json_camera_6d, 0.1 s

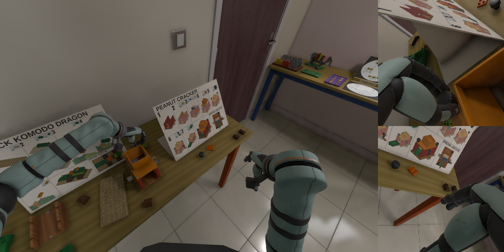R 202 151 478, 0 73 68, 4 -68 73, 81, tips 13 -10 103, 18 89 104, 3 90 105. L -225 78 669, 0 71 70, -64 54 -54, 18, tips 15 -24 104, 18 -55 105, 4 -55 105. Base. Head 2 40. Camera 1416, 0 -71 -70
{"right": {"position": [0.202, 0.151, 0.478], "rotation": [-0.999, -0.023, 0.030, 0.038, -0.684, 0.728], "gripper": 0.081, "thumb": [0.013, -0.010, 0.103], "index": [0.018, 0.089, 0.104], "middle": [0.003, 0.090, 0.105]}, "left": {"position": [-0.225, 0.078, 0.669], "rotation": [0.766, 0.450, -0.458, -0.642, 0.542, -0.541], "gripper": 0.018, "thumb": [0.015, -0.024, 0.104], "index": [0.018, -0.055, 0.105], "middle": [0.004, -0.055, 0.105]}, "base": [0.000, 0.000, 0.000], "head": [0.037, 0.698]}

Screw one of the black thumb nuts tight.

{"right": {"position": [0.202, 0.151, 0.478], "rotation": [-0.999, -0.023, 0.030, 0.038, -0.684, 0.728], "gripper": 0.081, "thumb": [0.013, -0.010, 0.103], "index": [0.018, 0.089, 0.104], "middle": [0.003, 0.090, 0.105]}, "left": {"position": [-0.226, 0.078, 0.670], "rotation": [0.515, 0.601, -0.611, -0.857, 0.366, -0.363], "gripper": 0.002, "thumb": [0.015, -0.044, 0.097], "index": [0.017, -0.042, 0.101], "middle": [0.004, -0.047, 0.102]}, "base": [0.000, 0.000, 0.000], "head": [0.037, 0.698]}
